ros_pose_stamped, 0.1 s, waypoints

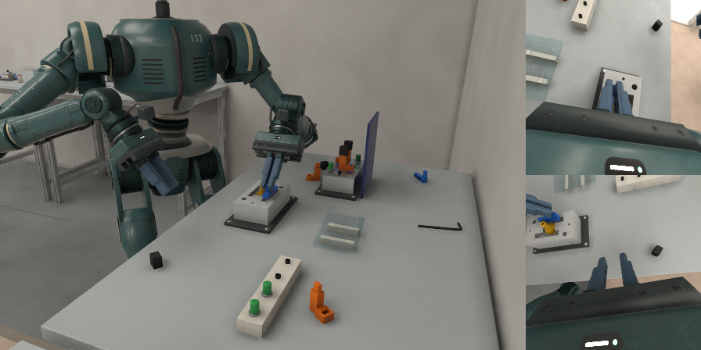R 466 -131 116, 45 46 -76, 71 -70 0, 24. L 482 92 88, 47 -54 -70, -76 -65 -1, 6. Base. Camera 1254 -326 438, -83 43 -35, 46 89 1
right_pose: {position: {x: 0.4660, y: -0.1311, z: 0.1164}, orientation: {x: -0.866, y: -0.364, z: -0.317, w: 0.131}}
right_gripper: {position: 0.0237}
left_pose: {position: {x: 0.4820, y: 0.0920, z: 0.0876}, orientation: {x: 0.838, y: -0.385, z: 0.352, w: 0.158}}
left_gripper: {position: 0.0059}
base: {forward: 0.0000, left: 0.0000, turn_left: 0.000}

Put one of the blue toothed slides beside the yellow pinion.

right_pose: {position: {x: 0.4659, y: -0.1311, z: 0.1164}, orientation: {x: -0.865, y: -0.367, z: -0.315, w: 0.132}}
left_pose: {position: {x: 0.4820, y: 0.0921, z: 0.0855}, orientation: {x: 0.835, y: -0.389, z: 0.355, w: 0.160}}
left_gripper: {position: 0.0000}
base: {forward: -0.0001, left: -0.0002, turn_left: 0.000}
